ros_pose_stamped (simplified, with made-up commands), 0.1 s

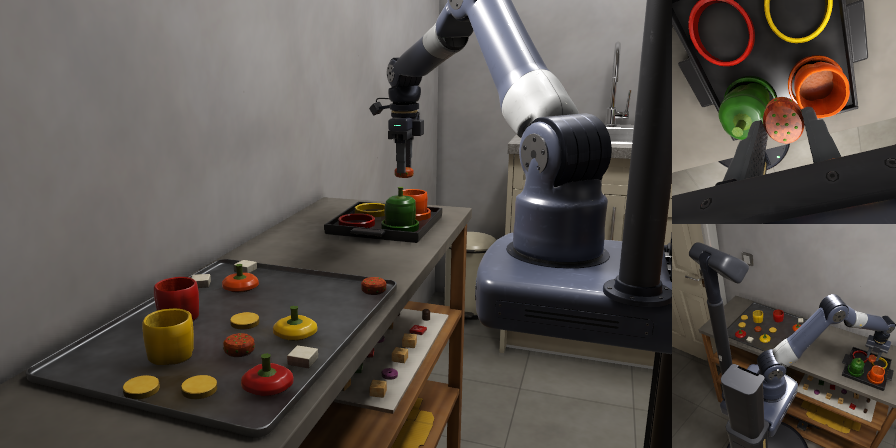R 451 -400 154, 0 1 -100, 1 -100 -1, 38. Base. Camera -5 1082 461, 38 -88 -28, -92 -39 -3
pose: {position: {x: 0.4515, y: -0.3995, z: 0.1536}, orientation: {x: -1.000, y: -0.003, z: 0.000, w: 0.004}}
gripper: {position: 0.0382}
base: {forward: 0.0000, left: 0.0000, turn_left: 0.000}

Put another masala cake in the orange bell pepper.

pose: {position: {x: 0.4452, y: -0.4381, z: 0.1328}, orientation: {x: -1.000, y: -0.003, z: 0.000, w: 0.001}}
gripper: {position: 0.0368}
base: {forward: 0.0000, left: 0.0001, turn_left: 0.000}
